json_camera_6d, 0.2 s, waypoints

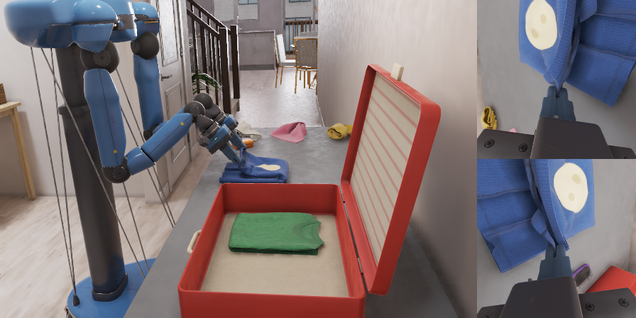R -6 3 1510, 65 74 18, 75 -59 -30, 3. L 12 -49 1659, 65 74 17, -75 59 30, 4. Base. Camera 574, -4 -95 -32
{"right": {"position": [-0.006, 0.003, 1.510], "rotation": [0.117, -0.328, 0.937, 0.748, -0.592, -0.301], "gripper": 0.003}, "left": {"position": [0.012, -0.049, 1.659], "rotation": [-0.121, 0.329, -0.937, -0.748, 0.590, 0.304], "gripper": 0.004}, "base": [0.000, 0.000, 0.000]}

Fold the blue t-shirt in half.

{"right": {"position": [-0.017, 0.023, 1.519], "rotation": [0.117, -0.329, 0.937, 0.738, -0.603, -0.304], "gripper": 0.001}, "left": {"position": [0.001, -0.029, 1.668], "rotation": [-0.121, 0.328, -0.937, -0.740, 0.599, 0.305], "gripper": 0.002}, "base": [0.000, 0.000, 0.000]}
